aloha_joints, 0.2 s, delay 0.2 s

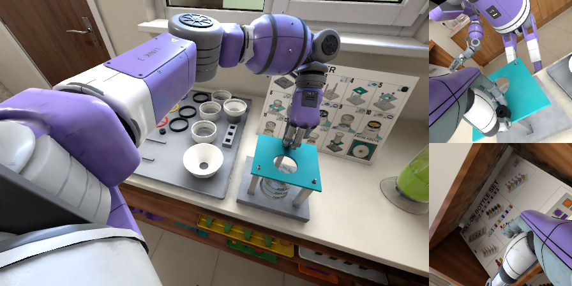R joints -38 16 5 130 66 41 43, 264 -315 94, 98 21 0, 21 -98 0, 96, tips 15 -12 123, 21 106 124, 4 106 125, -13 107 122. L joints 122 35 -100 64 130 -98 -114, 518 183 166, 1 -1 -100, 80 61 0, 19, tips 16 -29 124, 24 -63 125, 6 -63 125, -10 -43 55. Torso joints 398. Base. Head 50 46. Camera 149 61 498, 45 53 -72, 76 -65 0
[2.132, 0.609, -1.753, 1.120, 2.271, -1.718, -1.983, 0.19, 0.016, -0.029, 0.124, 0.024, -0.063, 0.125, 0.006, -0.063, 0.125, -0.010, -0.043, 0.055, -0.660, 0.272, 0.079, 2.270, 1.158, 0.714, 0.750, 1.00, 0.015, -0.012, 0.123, 0.021, 0.106, 0.124, 0.004, 0.106, 0.125, -0.013, 0.107, 0.122, 0.398, 0.000, 0.000, 0.000, 0.869, 0.809]

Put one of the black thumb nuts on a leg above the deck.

[2.126, 0.492, -1.762, 1.023, 2.178, -1.895, -2.275, 0.04, 0.014, -0.038, 0.122, 0.023, -0.057, 0.123, 0.007, -0.060, 0.124, -0.010, -0.043, 0.055, -0.659, 0.273, 0.078, 2.267, 1.158, 0.714, 0.751, 1.00, 0.015, -0.012, 0.123, 0.021, 0.106, 0.124, 0.004, 0.106, 0.125, -0.013, 0.107, 0.122, 0.399, 0.000, 0.000, 0.000, 0.869, 0.809]
